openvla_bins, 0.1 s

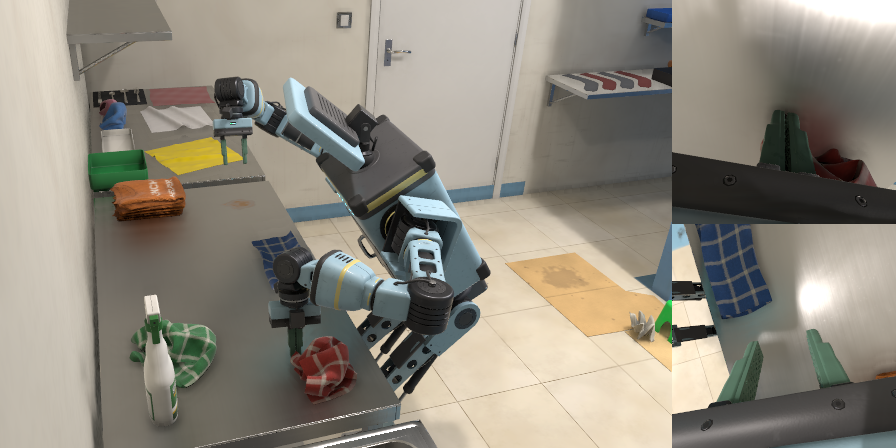R -297 -187 1978, 7 100 7, -97 8 -23, 45. L -92 292 1528, 1 97 24, 97 -6 21, 2. Base. Camera 1887, 3 -89 -46

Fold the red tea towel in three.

128 128 128 128 128 128 105 127 118 125 133 126 128 9 128 128 128
